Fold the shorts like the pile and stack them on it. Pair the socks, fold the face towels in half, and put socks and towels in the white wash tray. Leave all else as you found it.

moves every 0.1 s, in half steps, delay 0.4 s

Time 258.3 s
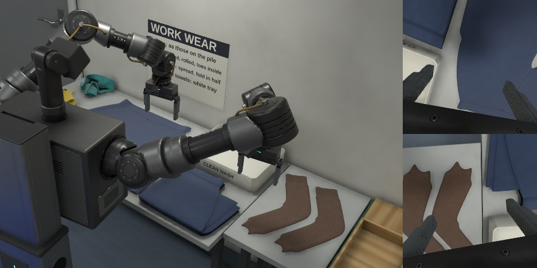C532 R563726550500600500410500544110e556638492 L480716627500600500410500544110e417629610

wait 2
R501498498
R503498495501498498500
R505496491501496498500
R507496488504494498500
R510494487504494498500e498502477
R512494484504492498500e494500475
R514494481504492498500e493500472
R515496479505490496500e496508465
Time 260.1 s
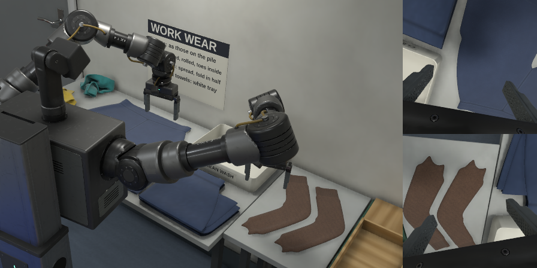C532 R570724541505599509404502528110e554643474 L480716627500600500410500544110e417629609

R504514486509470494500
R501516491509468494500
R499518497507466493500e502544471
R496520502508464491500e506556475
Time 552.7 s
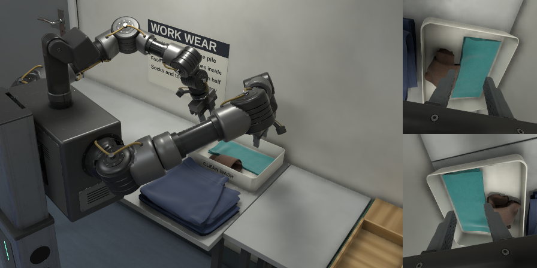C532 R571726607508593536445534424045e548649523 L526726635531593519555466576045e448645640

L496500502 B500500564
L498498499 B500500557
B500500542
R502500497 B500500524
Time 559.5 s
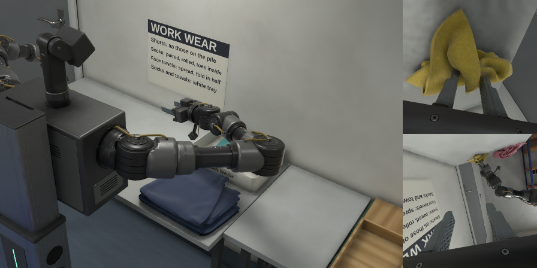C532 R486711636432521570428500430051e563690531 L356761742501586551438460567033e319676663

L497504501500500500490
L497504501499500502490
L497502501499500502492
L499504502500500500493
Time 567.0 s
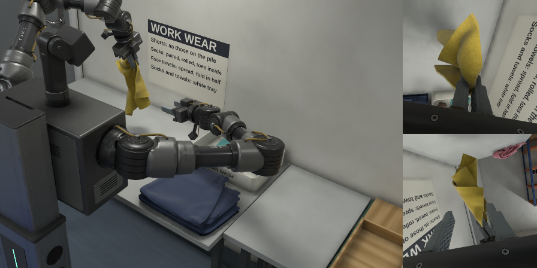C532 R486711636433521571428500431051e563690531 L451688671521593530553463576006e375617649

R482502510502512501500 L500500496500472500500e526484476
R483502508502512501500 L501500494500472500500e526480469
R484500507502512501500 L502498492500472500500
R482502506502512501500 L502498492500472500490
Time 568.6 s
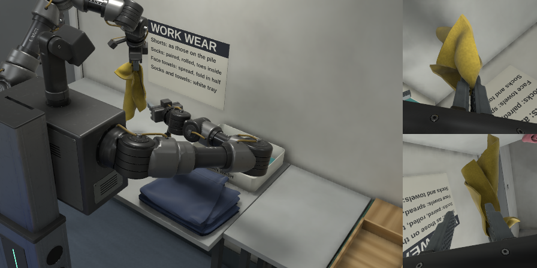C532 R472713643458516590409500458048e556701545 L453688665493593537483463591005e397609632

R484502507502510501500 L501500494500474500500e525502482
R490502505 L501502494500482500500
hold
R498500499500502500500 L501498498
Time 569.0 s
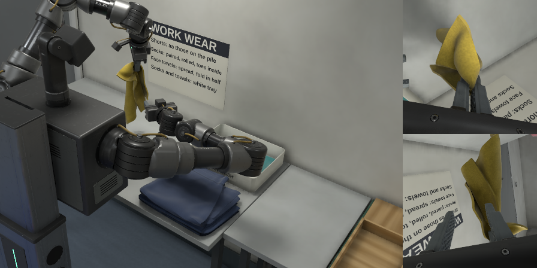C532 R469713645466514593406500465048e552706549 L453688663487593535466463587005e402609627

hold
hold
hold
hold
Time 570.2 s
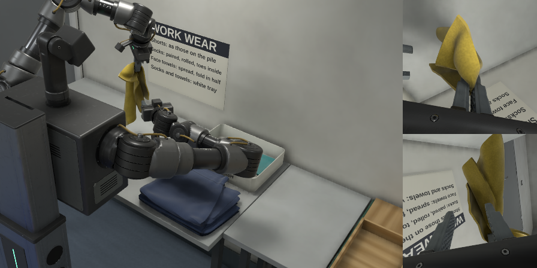C532 R468713645468514594405500467048e551708551 L453688663485593534462463585005e404609626

hold
hold
hold
hold
hold
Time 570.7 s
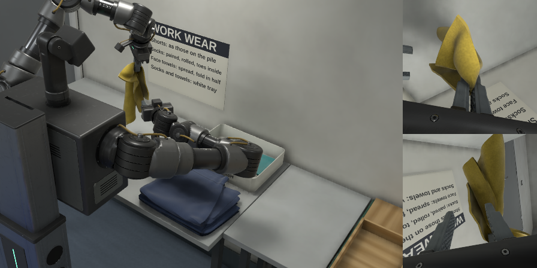C532 R468713645468514594405500467048e551708551 L453688663485593534462463585005e404609626

hold
hold
hold
hold
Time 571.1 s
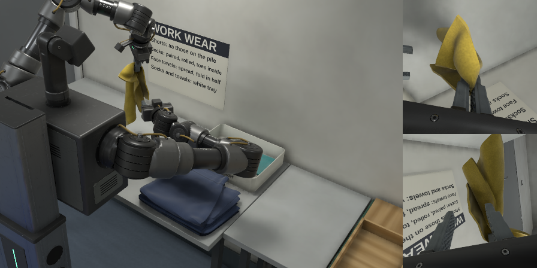C532 R468713645468514594405500467048e551708551 L453688663485593534462463585005e404609626

hold
hold
hold
hold
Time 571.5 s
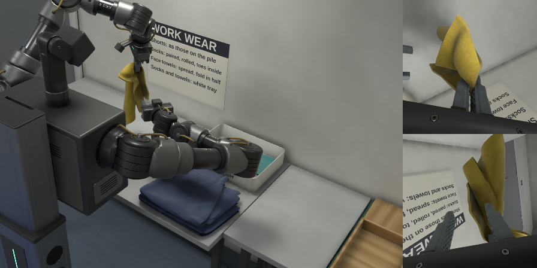C532 R468713645468514594405500467048e551708551 L453688663485593534462463585005e404609626

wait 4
R493502519500500500496
R488506539500500500492
R483508551 L500500500
R483508551500500500496
R483506551
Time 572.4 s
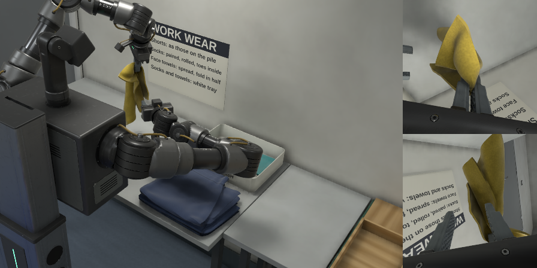C532 R467713646468514594405500467048e550708552 L453688663485593534462463585005e404609626

R485506547
R491504530
hold
hold
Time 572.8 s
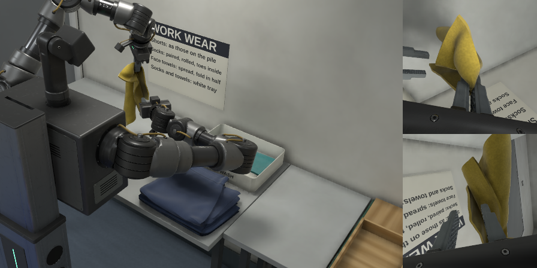C532 R464715656467514594406500467036e545709560 L453688663485593534462463585005e404609626

R500498500500500500464
hold
hold
hold
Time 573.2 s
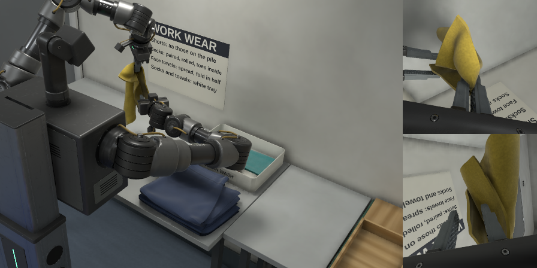C532 R463715660468514594406500467036e543710562 L453688663485593534462463585005e404609626

hold
hold
hold
hold
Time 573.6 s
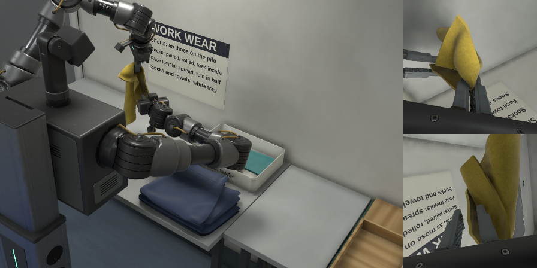C532 R463715660468514594406500467009e543709562 L453688663485593534462463585005e404609626

hold
hold
hold
hold
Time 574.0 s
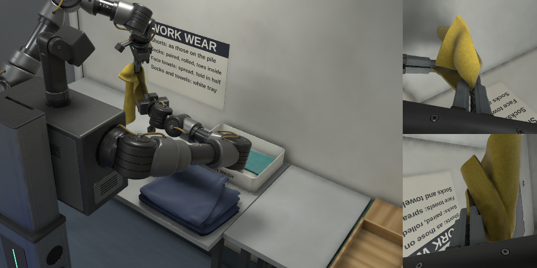C532 R463715660468514594406500467003e543709562 L453688663485593534462463585005e404609626

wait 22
R510490492494496491500e517456499 L500500500498510492500
R520482487486494484500e529418499 L500500500494520482500
R527474483484492481500e533394497 L499498502493526477500
R523476486482492480500 L498498499493526477500
R523474486482492480500 L501498498493526477500
R525472487480492479500 L503500499493528477500
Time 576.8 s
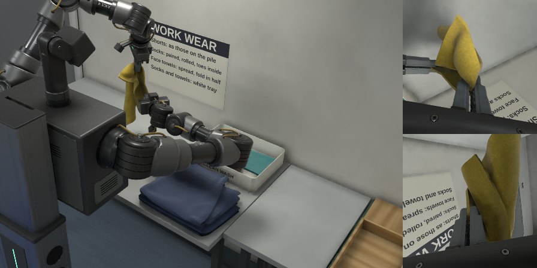C532 R465713659467519592406503465003e546702562 L453688663491594533466466588005e399608629

R522472488480492479500 L502500501491528476500
R518470490482492480500 L502500501490528478500
R513472490482494480500 L500498500492528479500e431518535
R513470490482494480500 L503500499493528477500
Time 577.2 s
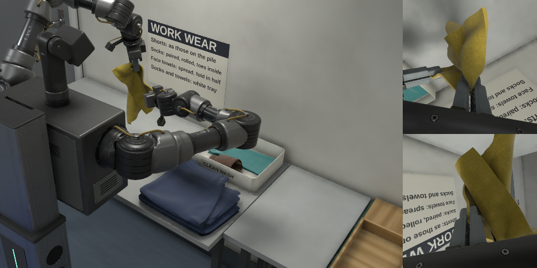C532 R470708656465536587410512459003e549683562 L454688663515595528480475595005e384608637

R513468490483492478500 L501500498493528477500
R512466491482492480500 L500500500491528476500
R509468494482492480500 L499500502492528479500
R508468495482492480500 L500500500492528479500
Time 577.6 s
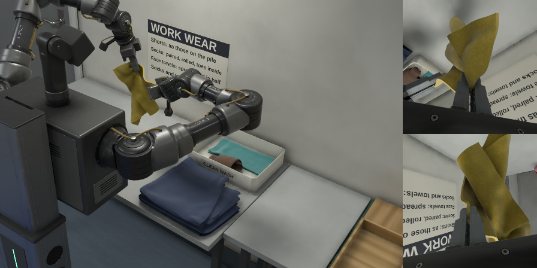C532 R473702654468550580414519453003e548666563 L454688663533592519494482598005e370612644

R506468494482492480500 L501500498492528479500
R506466494482492480500 L503498499493528477500e448540527
R506466494482492480500 L502500501493528477500
R503468495482492480500 L499500502493528477500
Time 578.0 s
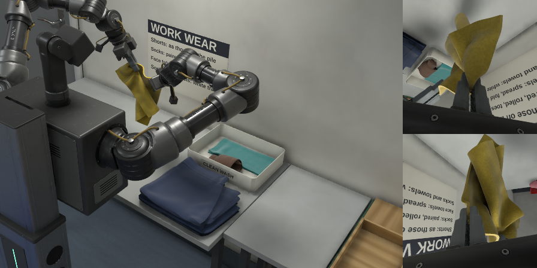C532 R475696653471564572420525446003e543653563 L454688663549587507511487599005e358619651

R502466497484492481500 L500500500493528477500
R501466498485492479500 L502500501492528479500
R498466499483492478500e444440510 L502500501492528479500
R498468499482494480500e438442513 L503500499493528477500
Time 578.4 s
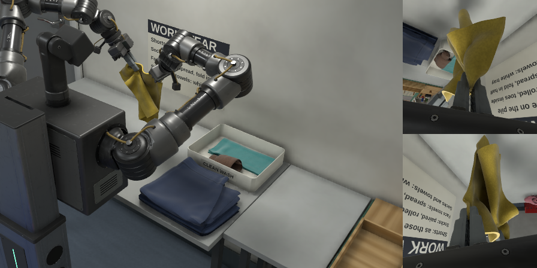C532 R476689651477575562426528439003e536641565 L454688663562578492527488596004e349627657

R496468500482494480500e435446514 L501498498493528477500
R494468501484494481500 L500500500492526479532
R497478501490494487500 L500500500494518487500
L500500500497508493500
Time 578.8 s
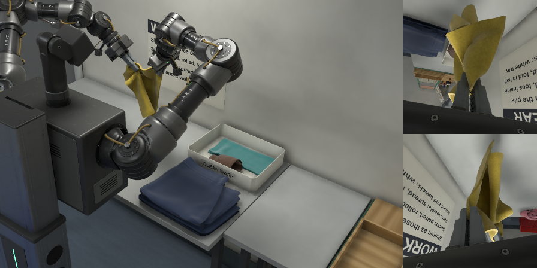C532 R476683651484583553433530433003e526629567 L455688663569569478541488590004e343637661

hold
hold
L501500498
hold
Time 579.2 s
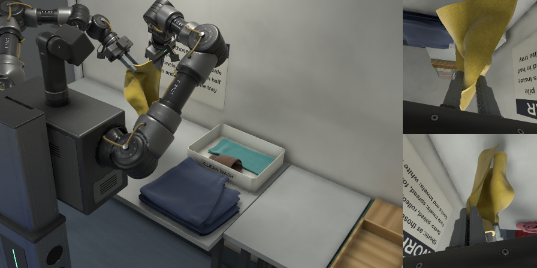C532 R475679652491588546438531428003e517623569 L454688664572560467551486585036e342642663

hold
hold
hold
hold
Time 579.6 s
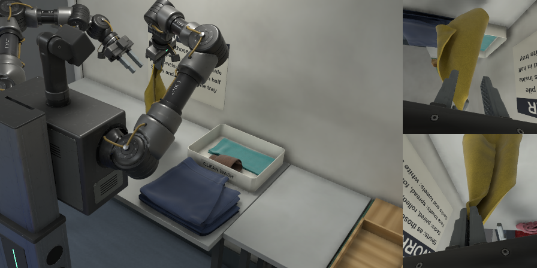C532 R475679652491588546438531428003e517623569 L454688663572560467551486585036e341642663

hold
R501496498497500493500 L484480507
R505494496495502490500 L469462512500500500504
R506490494492502486500 L459458517
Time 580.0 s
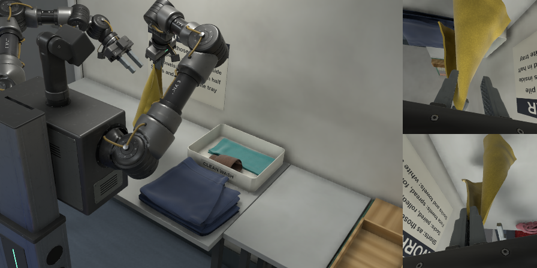C532 R475679651490588546438531428003e517623569 L455688663572561467551486585036e341642663

R506490494492502486500e462472498 L456476518498500499507
R510492495492502483500e455468496 L456498525493500493500
R512494496492502483500e454468495 L456518529485498486503
R509492496492502483500e452472498 L452540532479498480500
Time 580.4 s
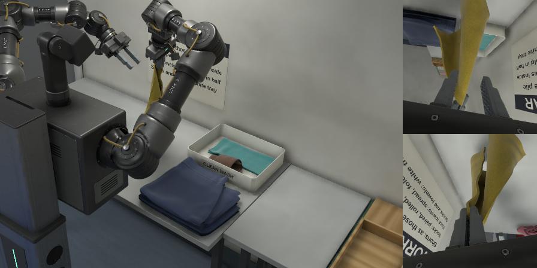C532 R476678651497590543439532427003e513621570 L449682666573560467550486585043e337641662

R508492495492502483500e452476498 L452556532479496477504
R506492494492502483500e451478500 L461566525479496477500
R508494495493502484500e452480498 L473568517480496479500
R509494496494502487500e459482498 L485570505483498482500
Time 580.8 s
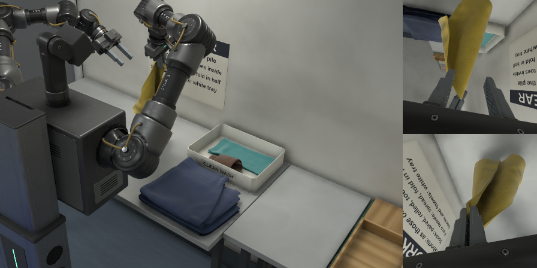C532 R478677650507592538442535427003e504615569 L440687671578549462548490587050e328649662

R509494496495500492500e469488497 L495572497484498483500
R507494497497500493500e478492498 L502572489486498484500
R507496497497500493500e481496500 L505580484485498486500
R504496498497500493500e477494502 L513582480487498487500
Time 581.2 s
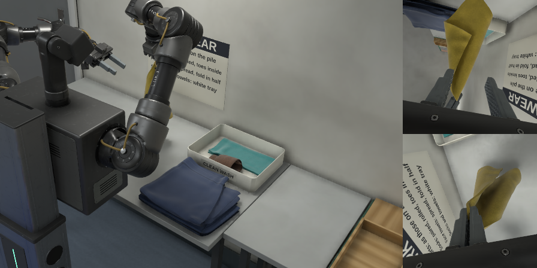C532 R480676649517593533444537426003e495611569 L435700674585533459545495589050e321664662

R503496499497500493500e477492500 L516582477487498487500
Re482494498 L513556482492498490500
L505522491
R501500498500500500500
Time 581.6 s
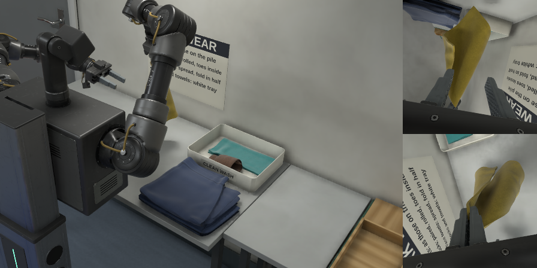C532 R481675649521593531445537425003e491610569 L436716671588521457544499590050e321676664

hold
hold
hold
hold
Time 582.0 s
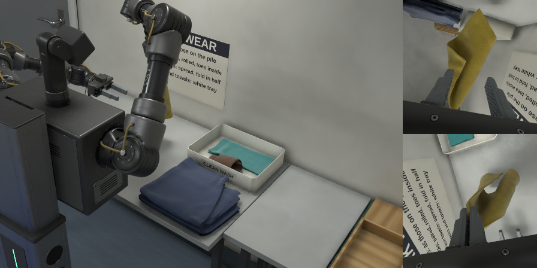C532 R481675649522593531446538425003e489609569 L438721669589517457543500590050e323682665

hold
hold
hold
hold
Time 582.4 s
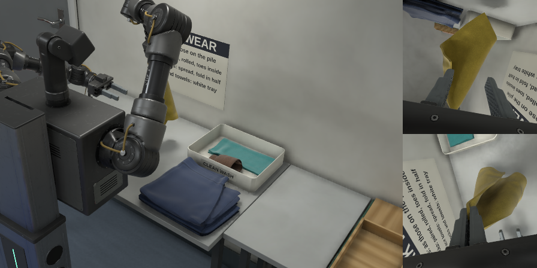C532 R481675649522593530446538425003e489609569 L438721669589517457543500590050e323682665

hold
hold
hold
hold
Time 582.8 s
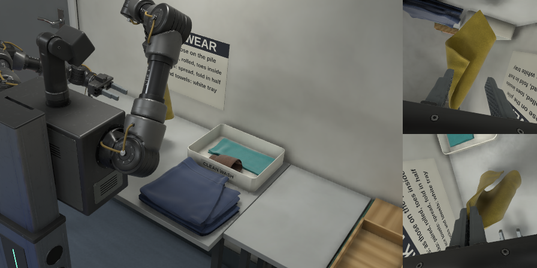C532 R481675649522593530446538425003e489609569 L438721669589517457543500590050e323682665

hold
hold
hold
hold
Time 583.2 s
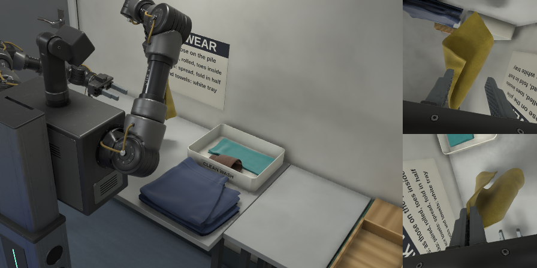C532 R481675649522593530446538425003e489609569 L438721669589517457543500590050e323682665

hold
hold
hold
hold
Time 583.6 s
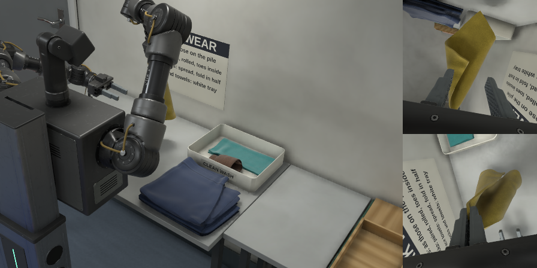C532 R481675649522593530446538425003e489609569 L438721669589517457543500590050e323682665

hold
hold
hold
hold
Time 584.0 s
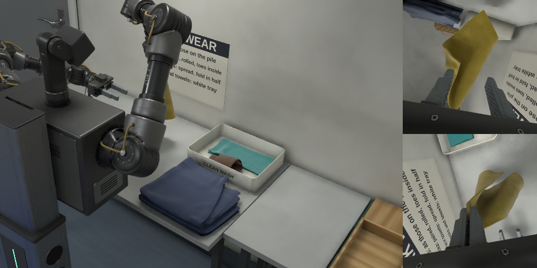C532 R481675649522593530446538425003e489609569 L438721669589517457543500590050e323682665

hold
hold
hold
hold
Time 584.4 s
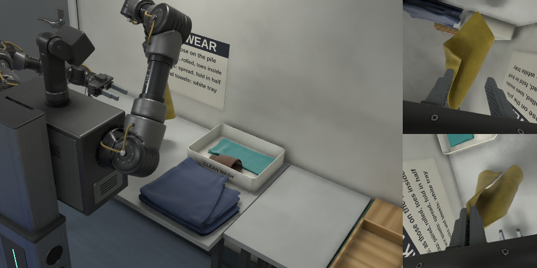C532 R481675649522593530446538425003e489609569 L438721669589517457543500590050e323682665

hold
hold
hold
hold
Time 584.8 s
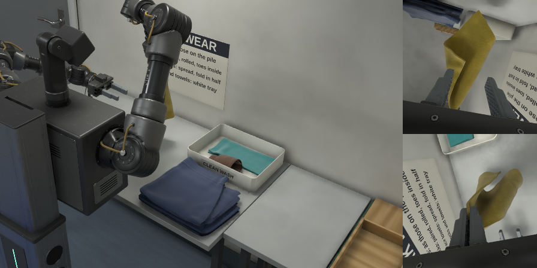C532 R481675649522593530446538425003e489609569 L438721669589517457543500590050e323682665

hold
hold
hold
hold
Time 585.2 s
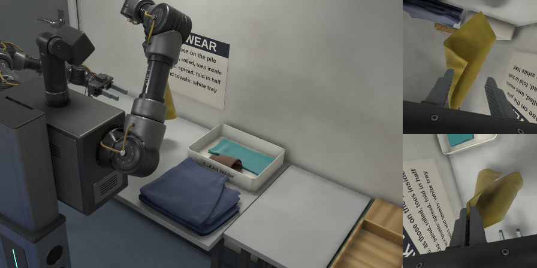C532 R481675649522593530446538425003e489609569 L438721669589517457543500590050e323682665

hold
hold
hold
hold
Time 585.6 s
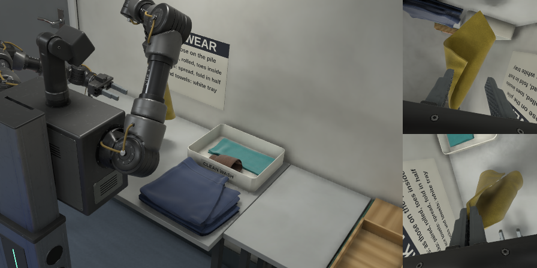C532 R481675649522593530446538425003e489609569 L438721669589517457543500590050e323682665

hold
hold
hold
hold
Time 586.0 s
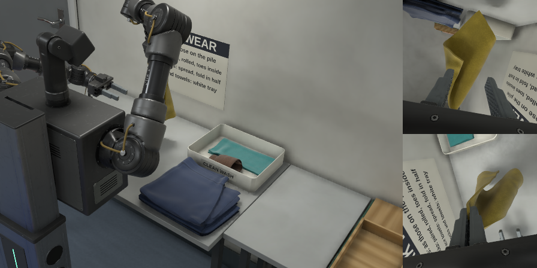C532 R481675649522593530446538425003e489609569 L438721669589517457543500590050e323682665

hold
hold
hold
hold
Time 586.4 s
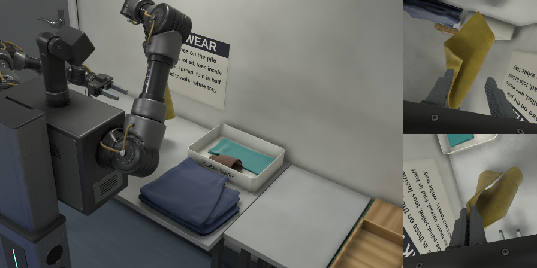C532 R481675649522593530446538425003e489609569 L438721669589517457543500590050e323682665

hold
hold
hold
hold
